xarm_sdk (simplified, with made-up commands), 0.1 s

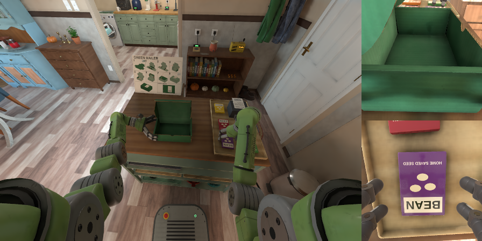R 486 -289 959, 17 -2 -99, -15 -99 0, 92, tips 18 -54 147, 18 54 147, -18 54 147, -18 -53 146. L 580 144 942, -5 -95 -30, -100 5 0, 126, tips 19 81 138, 18 -86 137, -18 -81 140, -18 79 141. Base. Head 0 50. Camera 109 1 1583, 64 0 -77, 0 -100 0
right.set_servo_cartesian([485.9, -289.0, 958.6, -179.8, -9.8, -8.7])
right.set_gripper_position(618)
right.move_thumb(18.4, -53.8, 146.8)
right.move_index(18.4, 53.8, 146.7)
right.move_middle(-18.4, 53.7, 146.8)
right.move_ring(-18.4, -53.4, 146.4)
left.set_servo_cartesian([579.7, 144.2, 942.5, -179.9, -72.5, -93.3])
left.set_gripper_position(850)
left.move_thumb(18.7, 81.0, 138.2)
left.move_index(18.4, -86.2, 137.1)
left.move_middle(-18.4, -81.0, 140.4)
left.move_ring(-18.4, 79.5, 141.3)
base.move(0.0, 0.0, 0.0)
head.move(0.1, 50.1)

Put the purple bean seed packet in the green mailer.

right.set_servo_cartesian([486.3, -288.8, 934.8, -179.9, -10.1, -8.7])
right.set_gripper_position(621)
right.move_thumb(18.4, -54.0, 146.7)
right.move_index(18.4, 54.2, 146.7)
right.move_middle(-18.4, 54.0, 146.8)
right.move_ring(-18.4, -53.6, 146.3)
left.set_servo_cartesian([579.9, 143.7, 939.3, -180.3, -71.8, -92.8])
left.move_thumb(19.3, 62.0, 144.7)
left.move_index(18.4, -59.4, 147.5)
left.move_middle(-18.4, -9.2, 144.4)
left.move_ring(-18.4, 8.4, 144.3)
base.move(-0.1, 0.2, 0.0)
head.move(0.2, 50.1)
